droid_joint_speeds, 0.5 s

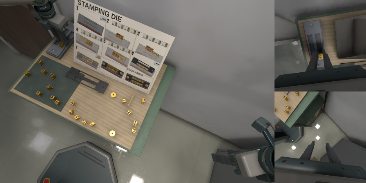R joints 99 74 -89 109 95 -97 -2, 511 -475 205, 0 1 -100, 61 -79 0, 50. L joints 89 46 -100 83 91 -79 40, 679 354 58, 0 0 -100, 5 -100 0, 21. Torso joints 729. Base. Camera 381 -155 717, 35 7 -94, 46 -88 10

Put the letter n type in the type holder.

[0.00, 0.00, 0.00, 0.00, 0.00, 0.00, 0.00, 0.61, 0.08, 0.20, 0.02, 0.52, -0.03, -0.08, 0.31, 0.84, 0.000, 0.000, 0.000, 0.000]
